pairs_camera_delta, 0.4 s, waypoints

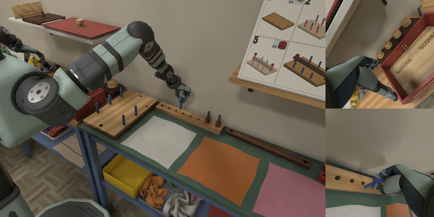R 90 -39 1058, -1 81 58, 90 -25 37, 3, tips 13 32 104, 21 48 106, 6 46 105, -8 36 47. L -657 -226 1134, -2 82 58, -55 48 -69, 81, tips 13 10 103, 18 -89 104, 3 -89 105, -11 -90 102. Base. Camera 694, 2 -81 -58

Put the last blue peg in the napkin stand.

R: position x=-145 y=-35 z=+44 rotation rx=+0.7 ry=-20.6 rz=-14.4 grip=-3 thumb thumb_x=+3 thumb_y=+15 thumb_z=-6 index index_x=-4 index_y=-11 index_z=-4 middle middle_x=-1 middle_y=-5 middle_z=-3 ring ring_x=+0 ring_y=+0 ring_z=+0 | L: position x=+0 y=+0 z=+0
